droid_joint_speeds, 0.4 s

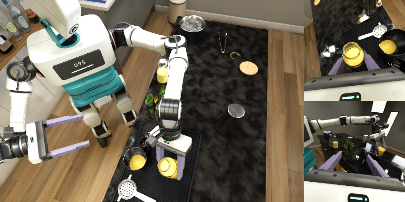R joints 44 31 -7 109 -73 86 -29, 435 -79 232, 5 96 -28, 100 -6 -2, 99. L joints 105 28 -95 66 -86 67 -21, 690 143 141, 46 -23 -86, -79 -54 -29, 65. Torso joints 404. Camera 777 64 834, -47 19 -86, 45 89 -5

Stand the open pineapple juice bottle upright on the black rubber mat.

[0.14, -0.19, -0.33, -0.63, -0.34, 0.09, -0.53, 0.22, -0.25, 0.16, 0.03, 0.08, 0.01, -0.36, 0.51, 0.62, 0.002]
